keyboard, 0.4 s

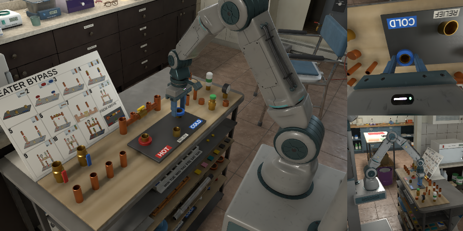R 32 645 952, 0 100 0, -60 0 -80, 47. Base. Camera 696, 1 58 82, 100 -2 0

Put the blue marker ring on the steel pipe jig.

> f16 x10
